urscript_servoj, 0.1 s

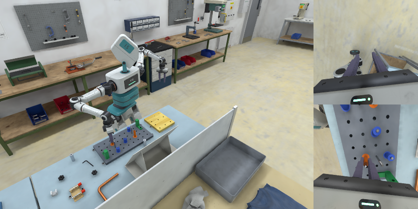R joints 78 98 -85 111 -91 83 -47, 322 -503 73, 0 0 -100, 87 -50 0, 17. L joints 51 132 -52 132 113 -78 106, 202 470 183, 0 0 -100, 98 17 0, 50. Torso joints 357. Base. Camera 1253 -1160 1147, -47 68 -56, 83 56 -2
servoj([1.3563, 1.7078, -1.4758, 1.9320, -1.5809, 1.4520, -0.8207]) # right
rq_move(222) # right
servoj([0.8913, 2.3055, -0.9099, 2.2995, 1.9779, -1.3687, 1.8457]) # left
rq_move(155) # left
set_torso([0.357])
set_base([0.000, 0.000, 0.0000])

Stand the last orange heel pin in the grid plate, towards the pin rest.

servoj([1.3500, 1.7065, -1.4800, 1.9303, -1.5840, 1.4409, -0.8210]) # right
rq_move(255) # right
servoj([0.8905, 2.3049, -0.9081, 2.2998, 1.9780, -1.3694, 1.8473]) # left
set_base([0.000, 0.000, 0.0001])
